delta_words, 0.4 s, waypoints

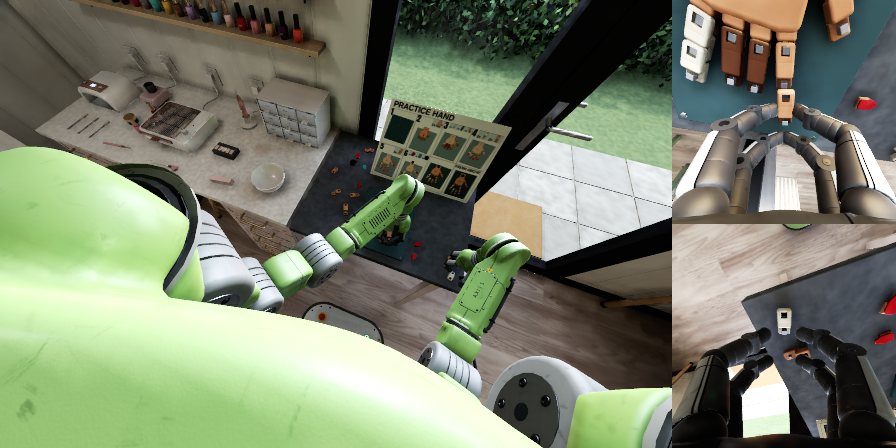R 417 752 200, 8 99 11, -78 0 63, 27, tips 19 -21 146, 18 21 146, -18 21 147, -18 -21 147. L 192 756 314, 1 99 -14, 99 -3 -15, 12, tips 19 15 146, 18 -13 146, -18 -5 146, -18 4 146. Base. Camera 801, 0 90 44, 100 0 0

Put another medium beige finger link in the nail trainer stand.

R left 1 away 1 close 1i500500500m500501500r500499500 L left 1 down 2 away 2 tipaway 0 close 12t500479489i500530483m500529481r500471481 B500500500
